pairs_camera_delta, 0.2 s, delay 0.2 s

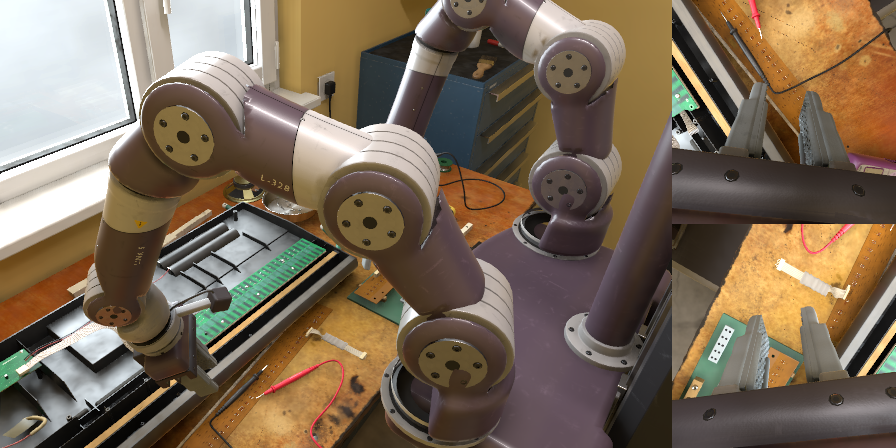R 76 70 994, -16 95 26, -98 -12 -17, 30. L -189 218 788, 28 63 72, 19 70 -69, 30. Base. Camera 1553, 4 -82 -57

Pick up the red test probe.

R: position x=-79 y=+61 z=-39 rotation rx=-12.8 ry=+20.4 rz=+15.0 | L: position x=+24 y=+4 z=+47 rotation rx=+4.8 ry=-13.3 rz=-24.6 | base forward=+0 left=+0 turn_left=+0.0
